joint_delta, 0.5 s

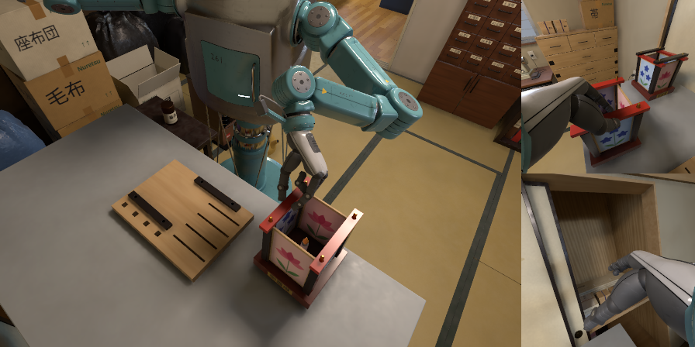R joints 96 57 -42 131 33 -104 113, 525 -292 480, 85 26 -45, 44 -83 36, 96, tips 15 -12 123, 21 106 124, 4 106 125. L joints 61 59 -42 127 30 -109 127, 530 355 205, 56 -14 -82, -24 -97 0, 7, tips 16 -31 124, 15 -62 126, 7 -45 63. Torso joints 264. Base. Camera 868 434 690, -59 -26 -77, -43 90 3

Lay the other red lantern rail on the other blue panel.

L493501498501496505503505t500503500i500497500m500500499
